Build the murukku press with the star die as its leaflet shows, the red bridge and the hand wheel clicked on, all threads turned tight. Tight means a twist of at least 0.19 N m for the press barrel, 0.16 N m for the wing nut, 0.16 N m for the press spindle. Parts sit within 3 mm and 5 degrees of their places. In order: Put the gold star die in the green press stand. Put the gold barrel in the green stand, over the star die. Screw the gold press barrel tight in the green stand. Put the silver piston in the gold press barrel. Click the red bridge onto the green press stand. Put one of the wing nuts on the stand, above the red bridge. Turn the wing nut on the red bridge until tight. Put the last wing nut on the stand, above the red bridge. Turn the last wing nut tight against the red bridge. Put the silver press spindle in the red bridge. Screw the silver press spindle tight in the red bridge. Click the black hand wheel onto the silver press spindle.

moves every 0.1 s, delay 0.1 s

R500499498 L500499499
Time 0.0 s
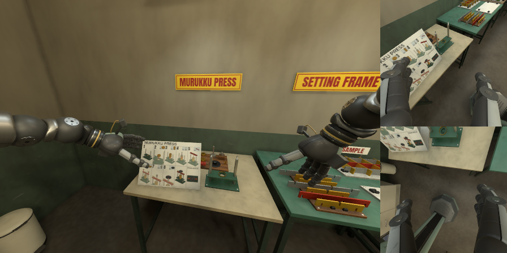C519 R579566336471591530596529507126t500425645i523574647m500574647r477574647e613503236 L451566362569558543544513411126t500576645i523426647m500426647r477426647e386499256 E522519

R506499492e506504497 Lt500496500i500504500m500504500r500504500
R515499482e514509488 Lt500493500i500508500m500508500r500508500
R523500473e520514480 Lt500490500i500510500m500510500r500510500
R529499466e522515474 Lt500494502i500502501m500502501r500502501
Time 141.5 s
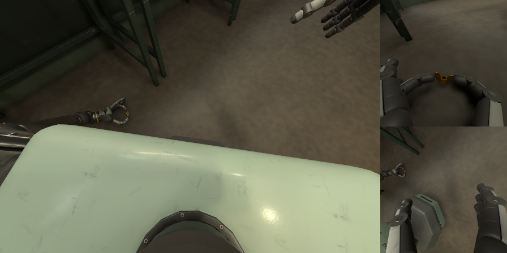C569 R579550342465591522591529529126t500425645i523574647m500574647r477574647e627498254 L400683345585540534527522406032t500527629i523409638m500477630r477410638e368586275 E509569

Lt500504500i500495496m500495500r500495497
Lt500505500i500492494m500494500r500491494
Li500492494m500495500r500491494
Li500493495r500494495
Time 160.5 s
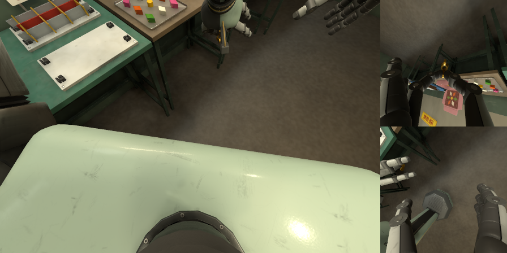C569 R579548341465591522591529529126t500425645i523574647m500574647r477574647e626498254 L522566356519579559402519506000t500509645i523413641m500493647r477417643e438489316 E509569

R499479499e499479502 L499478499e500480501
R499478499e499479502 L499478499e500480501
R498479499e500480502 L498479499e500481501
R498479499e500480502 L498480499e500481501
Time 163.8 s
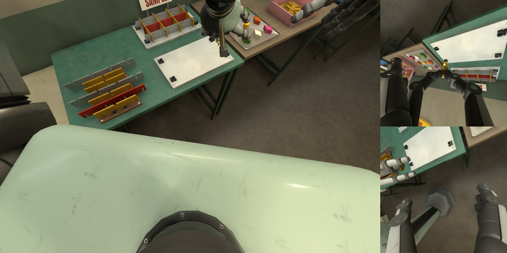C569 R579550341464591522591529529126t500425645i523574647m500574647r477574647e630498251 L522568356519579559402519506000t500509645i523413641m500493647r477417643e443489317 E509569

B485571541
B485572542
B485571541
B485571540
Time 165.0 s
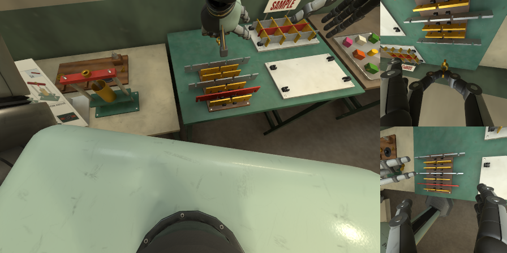C569 R579550341465591522591529529126t500425645i523574647m500574647r477574647e630498252 L522568356519579559402519506000t500509645i523413641m500493647r477417643e443489316 E509569

B492540523
B494535520
B495529516
B496523513
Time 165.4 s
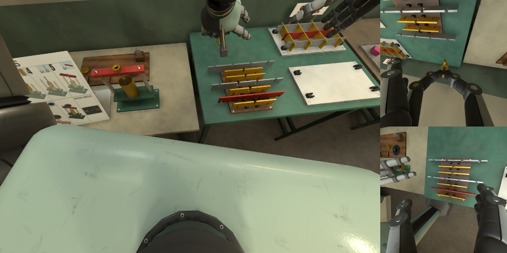C569 R579550341465591522591528529126t500425645i523574647m500574647r477574647e629498253 L522568356519579559402519506000t500509645i523413641m500493647r477417643e441489316 E509569

B497517510
B498511506
B499505503
Lt500490496m500518491r500501500 B502507502
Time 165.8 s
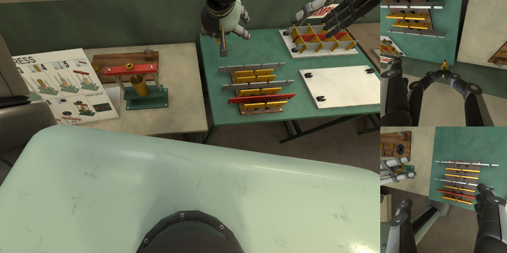C569 R579550341465591522591528529126t500425645i523574647m500574647r477574647e627498253 L522568356519579559402519506000t500509645i523413641m500493647r477417643e440489316 E509569

B506518504
B510532507
Lr500503501 B513545510
B516553513
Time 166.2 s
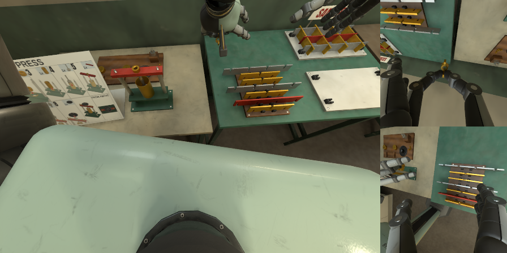C569 R578550342464591522591529529126t500425645i523574647m500574647r477574647e626498253 L521568356518579559402518506000t500509645i523413641m500493647r477419644e438489316 E509569

B517557513
B516554513
B514547511
B511536508
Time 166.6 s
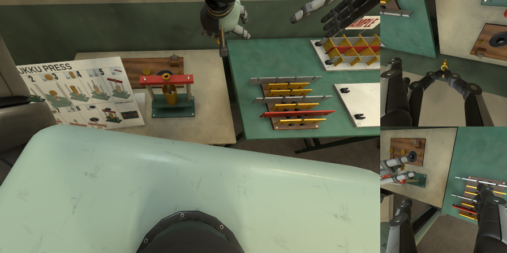C569 R579550341465591522592528529126t500425645i523574647m500574647r477574647e630498251 L522568356519579558402520506000t500509645i523413641m500493647r477421645e442489314 E509569

B507523505
hold
hold
hold
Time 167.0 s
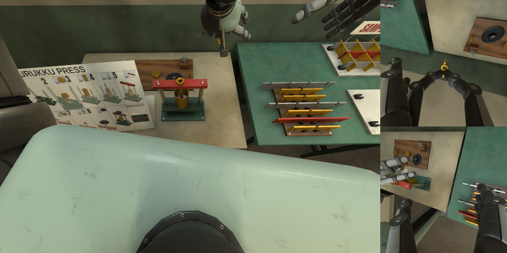C569 R579549341465591522592528529126t500425645i523574647m500574647r477574647e628498253 L522568355519579558402520506000t500509645i523413641m500493647r477421645e440489315 E509569

hold
hold
hold
hold
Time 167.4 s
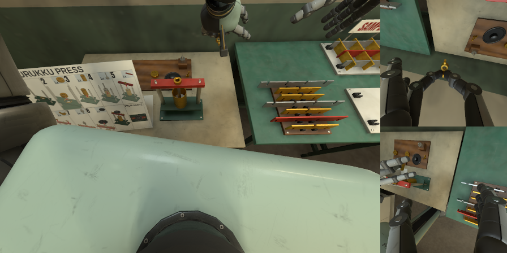C569 R579550341464591522591529529126t500425645i523574647m500574647r477574647e626498254 L522568356519579559402519506000t500509645i523413641m500493647r477421645e438489316 E509569

hold
hold
hold
L491506487489503503500e491496496
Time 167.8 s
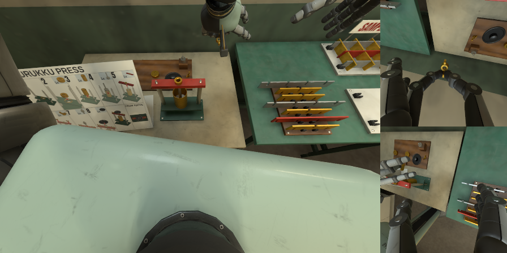C569 R579550341464591522591529529126t500425645i523574647m500574647r477574647e626498254 L522568356519579559402519506000t500509645i523413641m500493647r477421645e438489316 E509569

L482514474476506506500e482499498
L477519464466509509500e483508506
L476522461462510511500e493515512
L482519468470509509500
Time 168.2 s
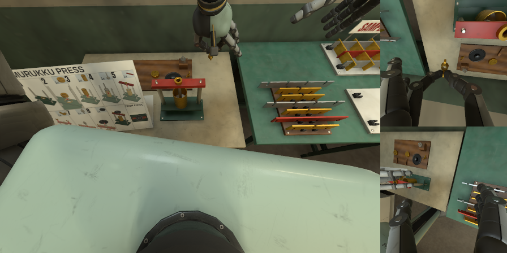C569 R579550341465591522591529529126t500425645i523574647m500574647r477574647e627498254 L515575344513596524401511510000t500509645i523413641m500493647r477421645e433489316 E509569

L490514478482506506500
L494508486491502503500
L496504492
L497501496499500500500
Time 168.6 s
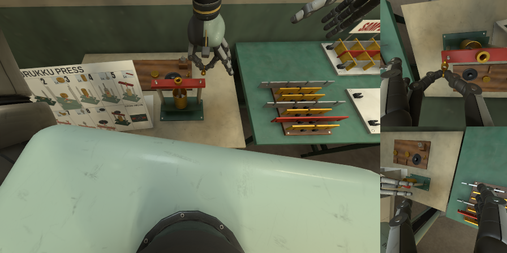C569 R579550341464591522591529529126t500425645i523574647m500574647r477574647e626498253 L510580335506600500401506514000t500509645i523413641m500493647r477421645e433494319 E509569

L498500498
hold
L499500499
hold
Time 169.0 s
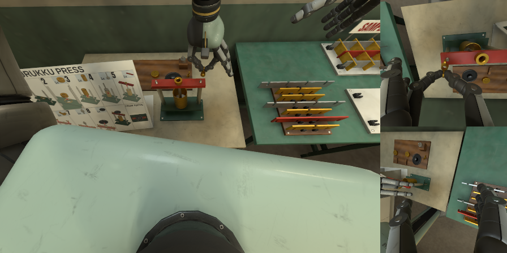C569 R579550341465591522591529529126t500425645i523574647m500574647r477574647e626498253 L510581334506600499401506514000t500509645i523413641m500493647r477421645e433494320 E509569

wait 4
L498499499
hold
L498499498
hold
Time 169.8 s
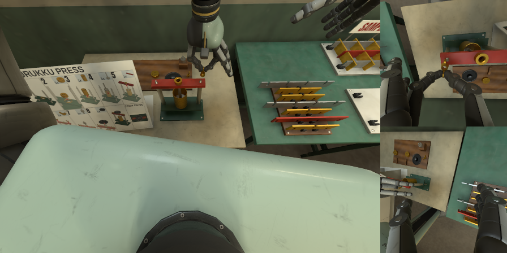C569 R579550341465591522591529529126t500425645i523574647m500574647r477574647e626498253 L510581334506600499401506514000t500509645i523413641m500493647r477421645e433494320 E509569

hold
L498500498
L496502498500499500500
L495505497
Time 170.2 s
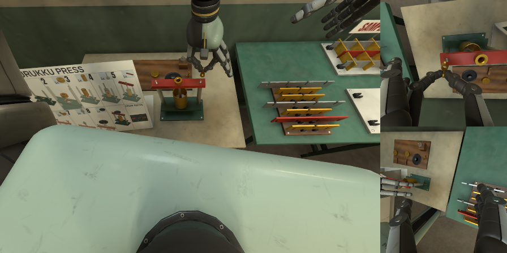C569 R579550341464591522591529529126t500425645i523574647m500574647r477574647e626498253 L510581334506600499401506514000t500509645i523413641m500493647r477421645e432494320 E509569

L496508497501499500500
L498509498
L498507499
L499504499
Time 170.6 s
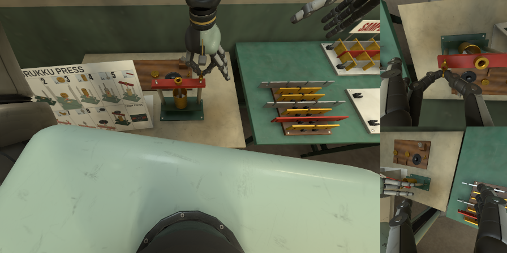C569 R579550341465591522591529529126t500425645i523574647m500574647r477574647e626498254 L509585333506600500401506513000t500509645i523413641m500493647r477421645e432496321 E509569

hold
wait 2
L499500499
L499502499
L498503499
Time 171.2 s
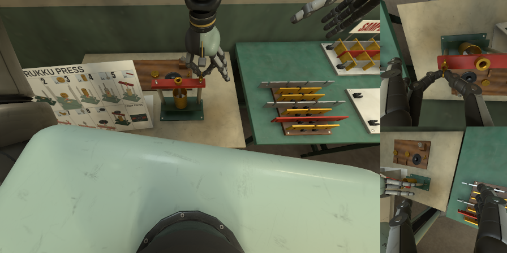C569 R579550341465591522591529529126t500425645i523574647m500574647r477574647e626498253 L509585333506600500401506513000t500509645i523413641m500493647r477421645e432496321 E509569

L498504499
L499504499
L499504499
L499499499
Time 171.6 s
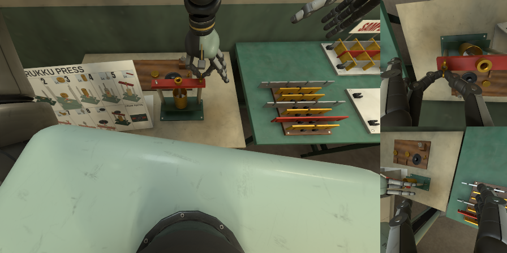C569 R579550341465591522591529529126t500425645i523574647m500574647r477574647e626498254 L509587333506600500401506513000t500509645i523413641m500493646r477421645e432497322 E509569

hold
hold
Lt500489495m500517492r500501501
hold
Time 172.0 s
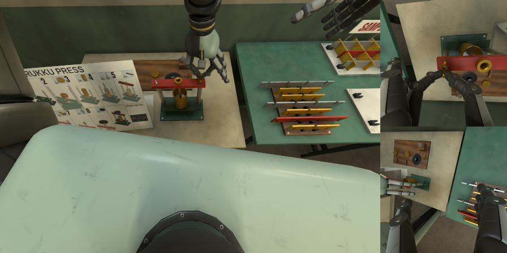C569 R579550341465591522591529529126t500425645i523574647m500574647r477574647e626498254 L509587333506600500401506513000t500509645i523413641m500493647r477421645e432497322 E509569

hold
L499500500
L499502500
L499505500500499501500
L499499499500500500500
L499499500
L499500500
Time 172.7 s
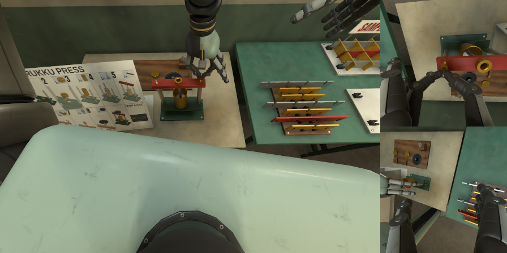C569 R579550341465591522591529529126t500425645i523574647m500574647r477574647e626498254 L509587333506600500401506513000t500509645i523413641m500493647r477422646e432497322 E509569

hold
hold
hold
L501500500500515501500
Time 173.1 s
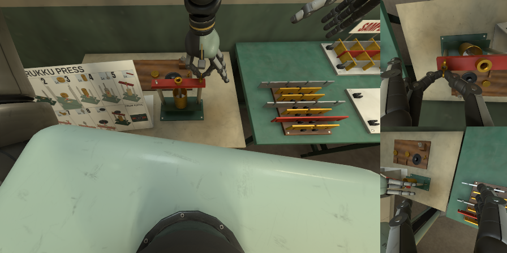C569 R579550341465591522591529529126t500425645i523574647m500574647r477574647e626498254 L509587333506600500401506513000t500509645i523413641m500493647r477422646e432497322 E509569

L502500500500529500500t500492496m500513494
L502500500500523500500t500497499m500504498
Lt500501500m500499500
hold
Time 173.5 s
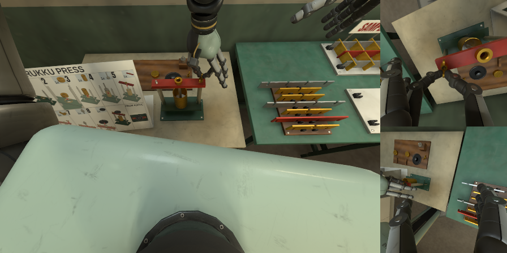C569 R579550341465591522591529529126t500425645i523574647m500574647r477574647e627498254 L509587333505600498409505540000t500510645i523413641m500492647r477422646e433497322 E509569

Lt500501500m500499500
L499499499
Lt500503500m500497500
Lt500506500i500495497m500494500r500492496
Lt500506499i500492494r500486492
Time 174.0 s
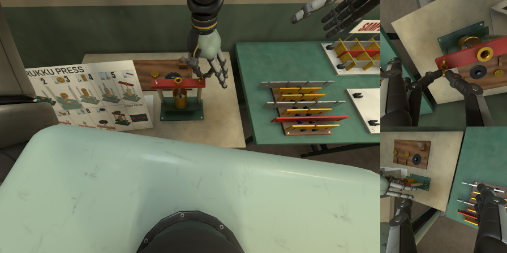C569 R579550341465591522591529529126t500425645i523574647m500574647r477574647e626498253 L509587333505600498409505540004t500512645i523413641m500490647r477422646e434497322 E509569

Lt500504500i500492494r500483489
Lt500501500i500492494r500484489
Li500491493r500488491
L500499499t500501500i500493494m500499500
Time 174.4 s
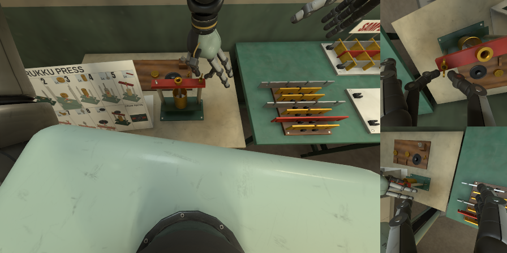C569 R579550341465591522591529529126t500425645i523574647m500574647r477574647e626498253 L509587333505600498409505540014t500517645i523405635m500485647r477405635e433497322 E509569

L506499499500500501500t500505500m500495500
L512500498501500503500t500508500m500492500r500498498
L516501496501499503500t500510500i500497497m500490500r500497497
L518500493501496503500
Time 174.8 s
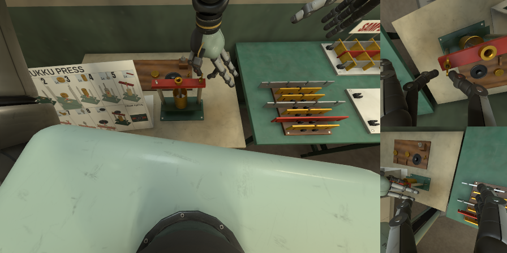C569 R579550341465591522591529529126t500425645i523574647m500574647r477574647e627498253 L512587333503600498408503540022t500521645i523400632m500481647r477400632e438496322 E509569

L515500488501495502500t500505499e523497497
L511500485501495502500r500496497
L505500483500495501500t500499499
L498500481499495500500t500497499r500498498
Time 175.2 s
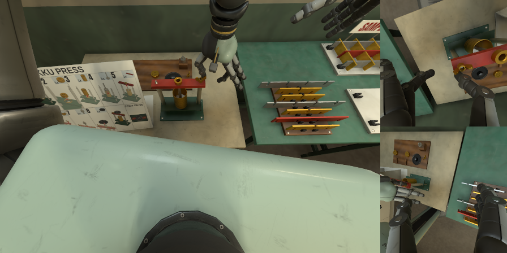C569 R579550341465591522591529529126t500425645i523574647m500574647r477574647e626498253 L519587330499600500406499534039t500531645i523400631m500474647r477399631e447495320 E509569

L490500484500495500500
L485500489500495500500t500498500
L482500496500495500500
L481500503500495500500
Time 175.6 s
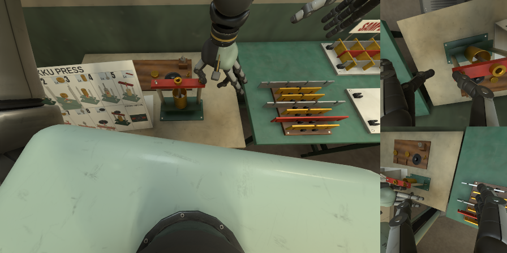C569 R579550341464591522591529529126t500425645i523574647m500574647r477574647e626498254 L517587324499600500404499528035t500526644i523400631m500474647r477397629e445495321 E509569

L484500510500494500500
L488501514500494500500t500503501
L494500516500495500500t500504501
L499500518500495500500t500504501
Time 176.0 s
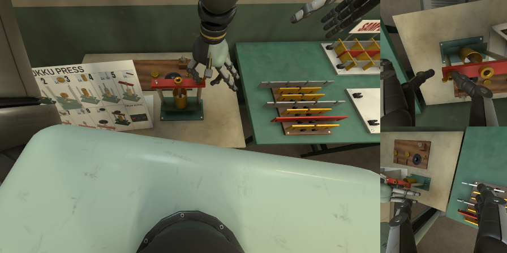C569 R579550341465591522591529529126t500425645i523574647m500574647r477574647e626498254 L511587327499600500402499520033t500525644i523400631m500474647r477397629e440496322 E509569

L506500516500495500500t500504501
L511500512500496500500
L514500505e516499499
L515500498t500498500
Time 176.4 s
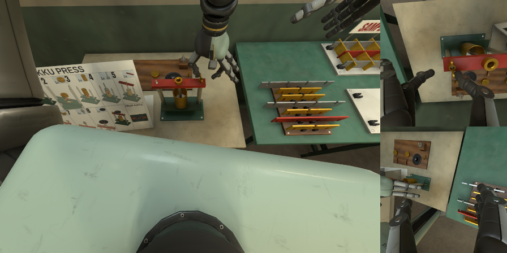C569 R579550341465591522591529529126t500425645i523574647m500574647r477574647e627498254 L514588334498600499401498513039t500531646i523400631m500474647r477397629e443497322 E509569

L513499492t500496500
L510499487t500495499
L504499484t500494499
L499500482t500494499
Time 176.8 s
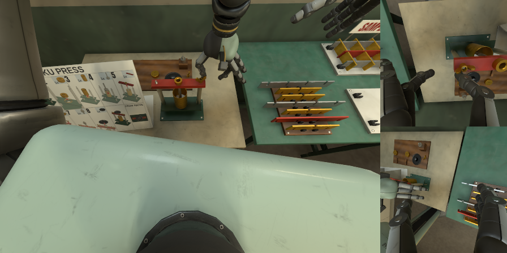C569 R579550341465591522591529529126t500425645i523574647m500574647r477574647e626498253 L519588332498600500401498513040t500532646i523400631m500474647r477397629e448496321 E509569

L492500483t500495499
L487500486
L483500491500499500500
L481500498t500501500
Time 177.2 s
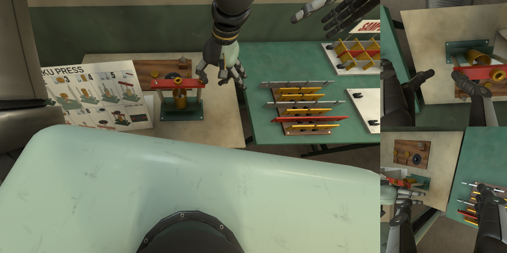C569 R579550341464591522591529529126t500425645i523574647m500574647r477574647e626498253 L518588325499600500401499513032t500524644i523400631m500474647r477397629e446496322 E509569

L482500505t500503501e486499499
L485500510t500505501e489494496
L490500514t500506501e496491494
L496500516t500506501e501494496
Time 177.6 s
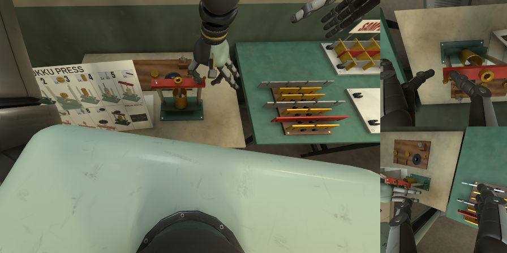C569 R579550341464591522591529529126t500425645i523574647m500574647r477574647e626498254 L511588327498600500401498513031t500523644i523400631m500474647r477397629e440495321 E509569

L503500516t500505501
L509499514t500504501
L513499508
L515500501t500499500
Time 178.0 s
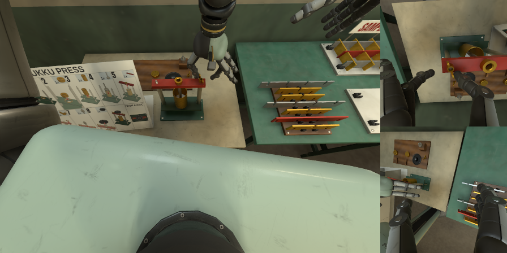C569 R579550341465591522591529529126t500425645i523574647m500574647r477574647e627498254 L513588333498600499401498512039t500531645i523400631m500474647r477397629e443494320 E509569

L515500495
L513499490t500496499
L508499485t500495499
L502500482t500494499
